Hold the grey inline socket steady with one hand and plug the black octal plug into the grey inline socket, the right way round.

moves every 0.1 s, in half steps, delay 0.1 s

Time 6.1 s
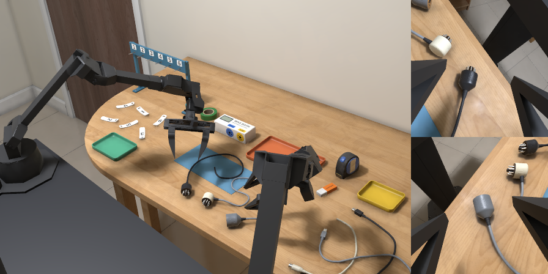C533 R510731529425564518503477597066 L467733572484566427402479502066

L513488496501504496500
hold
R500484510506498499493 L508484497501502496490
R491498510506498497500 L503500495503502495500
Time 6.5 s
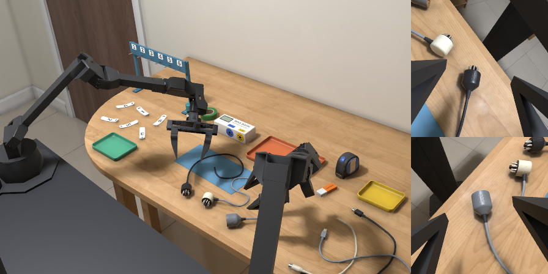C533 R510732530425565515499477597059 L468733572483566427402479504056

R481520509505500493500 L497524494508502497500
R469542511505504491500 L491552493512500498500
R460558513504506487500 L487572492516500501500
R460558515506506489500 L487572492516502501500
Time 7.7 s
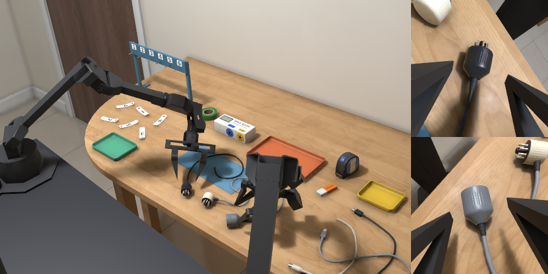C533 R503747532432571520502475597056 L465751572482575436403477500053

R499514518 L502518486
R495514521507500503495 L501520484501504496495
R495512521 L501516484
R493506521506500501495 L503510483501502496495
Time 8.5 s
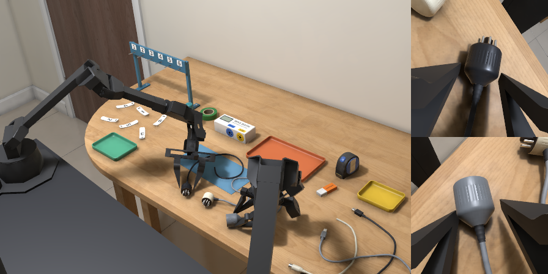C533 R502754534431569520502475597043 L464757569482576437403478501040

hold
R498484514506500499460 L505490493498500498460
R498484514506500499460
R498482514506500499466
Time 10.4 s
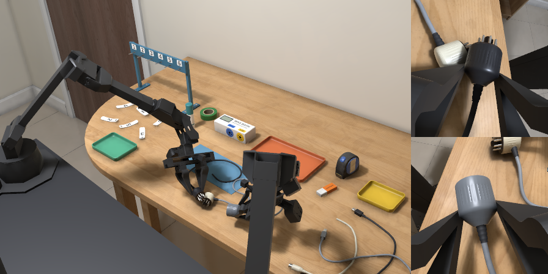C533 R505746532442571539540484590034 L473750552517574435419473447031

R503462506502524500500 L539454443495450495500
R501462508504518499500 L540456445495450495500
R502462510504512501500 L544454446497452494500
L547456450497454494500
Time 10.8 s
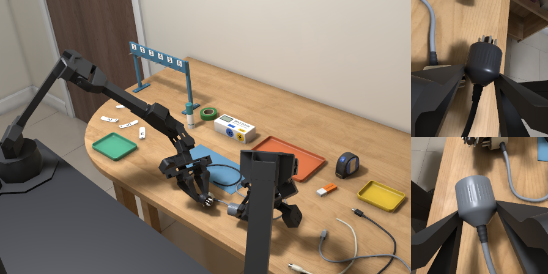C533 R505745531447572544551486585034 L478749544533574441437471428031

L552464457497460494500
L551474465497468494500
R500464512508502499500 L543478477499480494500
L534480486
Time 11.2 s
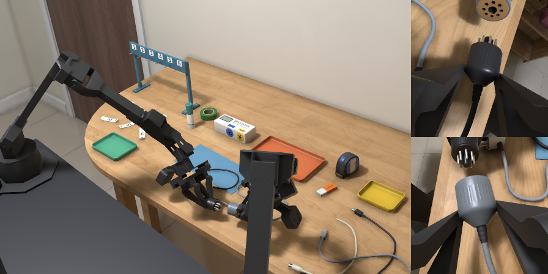C533 R505745531447572544552487584034 L483749538544574449454470417031

hold
hold
R500466510506502499500 L515476495
R504474510499502506500 L522460496508504487500
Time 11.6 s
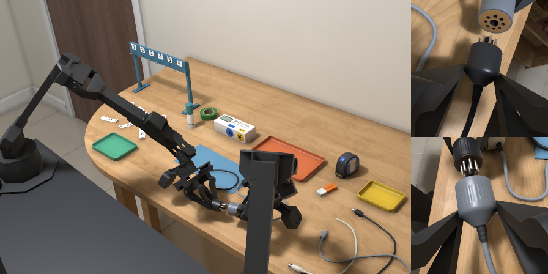C533 R505745531447572544553487584034 L485749538545574450456470415031

R508482509488506514500 L526446498517510481500
R511484508481508519500 L532436497521514478500
R519488507476510524500 L536432494521516478500
R521486507476510524500 L538442496519516481500
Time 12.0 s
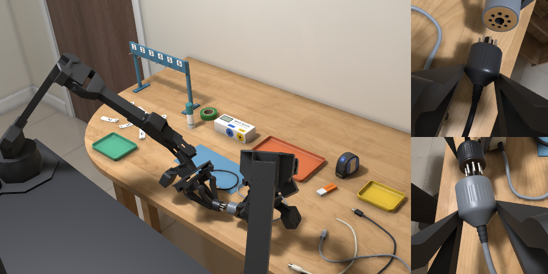C533 R505745530443572540556498583034 L485749538545577455451479415031

R519482507474510527500 L536458500520514485500
R517480507474510527500 L539462502518514485500
R517478505474510527500 L539466502518514485500
R517478505474512527500 L539468502517516483500
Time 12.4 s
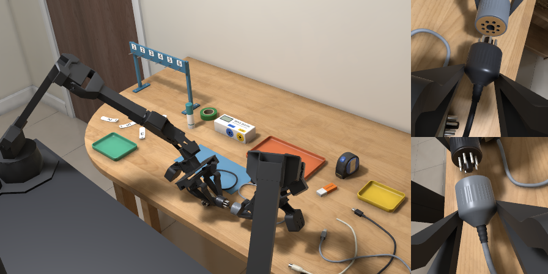C533 R507745530434569531559521578034 L489746539546579459444490418031

R519478503474512527500 L541468501517516483500
R519478505474512527500 L542466499515516481500
R517476505474512527500 L544468499515516479500
R517476505474512527500 L546468498515514477500
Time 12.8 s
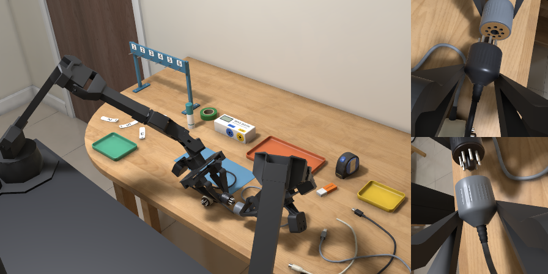C533 R509744529426563524559542569034 L493745541548580463437501422031

R515476506476512526500 L546468498515514477500
R515478506480510524500 L542468499511512480500
R515478508485508519500 L536470498509510482500
L530472497
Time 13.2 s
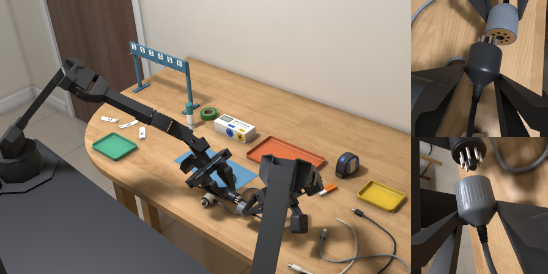C533 R510743528420556519556560558034 L498744541551578465432512427031

R510480511499504506500 L524472496
hold
R506482511502502502500 L515472495501502492500
R508482509
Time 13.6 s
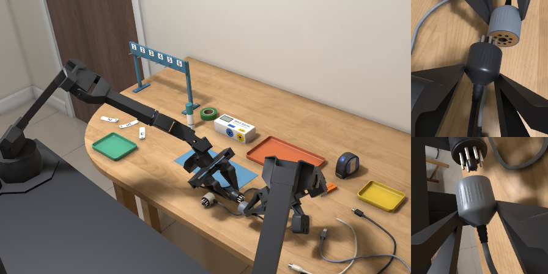C533 R510743528418554518554564555034 L499744542552578466432514428031

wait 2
L509466492500500490500
L504460489500500488500
L498462486502500486500
L495460483501500484500
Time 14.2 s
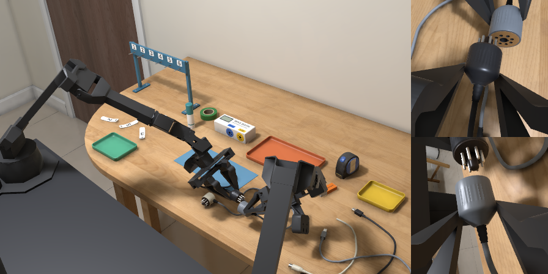C533 R510743528417553518554564555034 L499746542553578466432515428031

L497456482501500482500
L499458484
L506466485
L512472486498498490500
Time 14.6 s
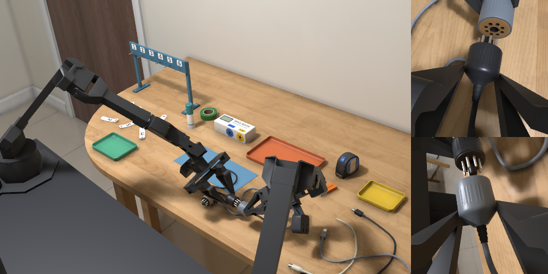C533 R510743528417553518554564555034 L496747540556576467432519429031

L518472487
L516474487499500494500
hold
hold
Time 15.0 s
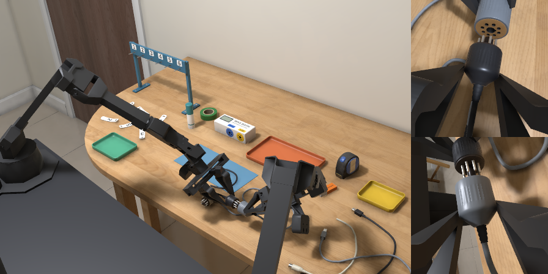C533 R510743528417553518554564555034 L496747539557576468433519428031

hold
L516472489
L518470487
L520470485
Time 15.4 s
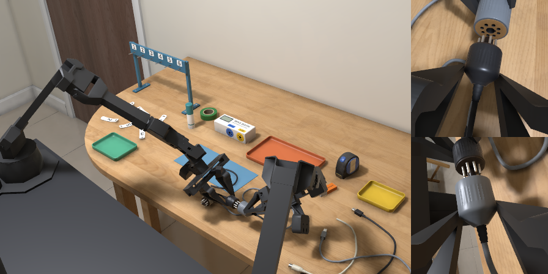C533 R510743528417553518554564555034 L497747539556576468433519428031

L519472483
L517474483
L517472483
L516472483
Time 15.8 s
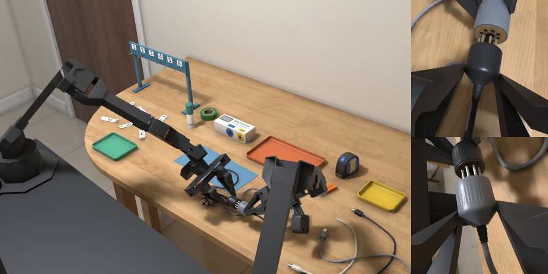C533 R510743528417553518554564555034 L498747538556576468433519428031

L516472483
L516472485
hold
hold
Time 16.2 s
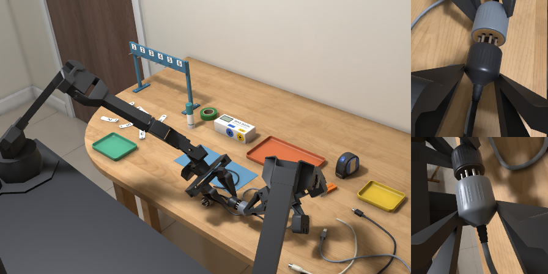C533 R510743528417553518554564555034 L498747538557576468433519428031

hold
R500482512504502501500 L513472482
R492478515 L516470473497502492500
R479476520507500503500 L520464458496504490500
R464472526507498505500 L521458442496506490500
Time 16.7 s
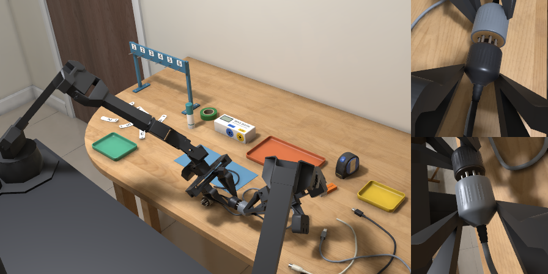C533 R510743528417553518554564555034 L498747537557576468433519428031

R442464532510496509500 L523450417494508489500
R417456538512494510500 L521442393494512487500
R393448542512490512500 L516434372491516483500
R372444547514488514500 L509426355491518481500
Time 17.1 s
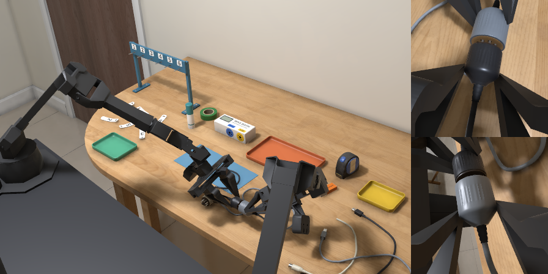C533 R511742529417552520554565554034 L500746537557576468434519427031

R364442549514486514500 L504426349
R370446546 L503428356
R394458536511486506500 L502440378493516485500
R425468526509488503500 L503450406496514487500
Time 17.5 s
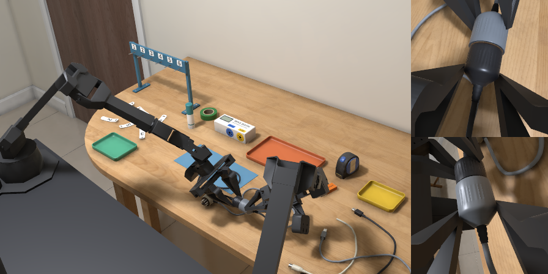C533 R511742530417551522554565553034 L501746537557576468435518426031

R454478518506490499500 L503460435498512490500
R483488507503492495500 L506470463501508492500
R504494501501494494500 L505478483503506495500
R519496495501496492500 L506482499503504495500
R524496496 L507482505
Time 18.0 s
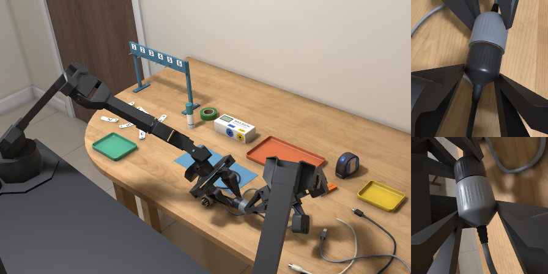C533 R511742529417553519554565554034 L501747536557576468434519427031

hold
R517490503504502497500 L510476498
R508486509 L511474490499502494500
R506486509504500499500 L510474488
L510472486
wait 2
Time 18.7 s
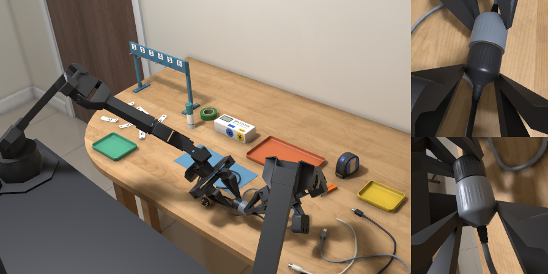C533 R511743529417553518554565554034 L500747536557576468433519428031

R506484509504502499523
hold
hold
hold
R516470510506500497500
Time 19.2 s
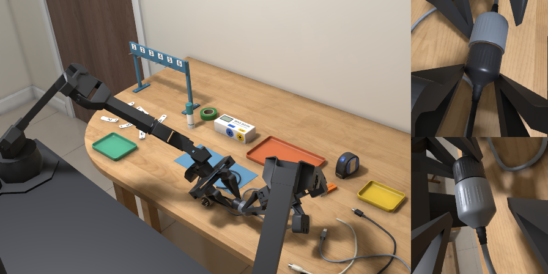C533 R511743529417553519554565554057 L500747535556576468433519428031

R536442508510500496500
R556416507517494493500 L513482492501506494500
R572394504529488489500 L513498494501512496500
R573382502538482484500 L513514496504518497500
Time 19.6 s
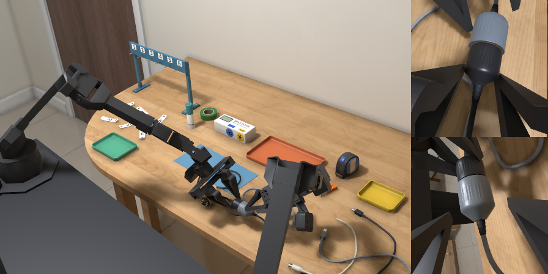C533 R516738528417553518553563558057 L500748535555576467431520430031

R563384500541476481500 L513524496502520498500
R551390500541474481500 L516522501502516498500
R540396499540474481500 L519514503
R535404500536478484500 L521502503
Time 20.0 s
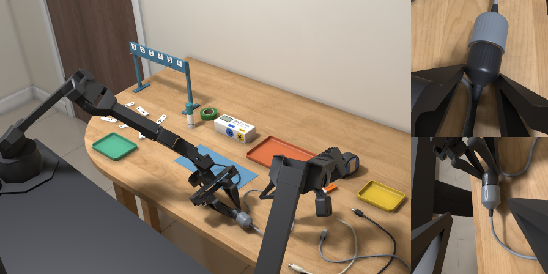C533 R523727526419556516548547574057 L500756534550578463424519438031

R531416503532484485500
R525430504526488488500 L519480503499500492500
R519442507
hold
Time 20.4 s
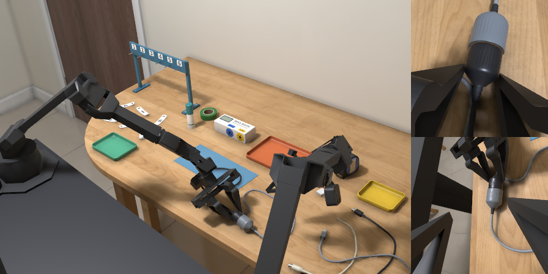C533 R526722526420558516544537582057 L500757534550578463424519438031

hold
hold
L516470501499500494523
L518458501499500492500
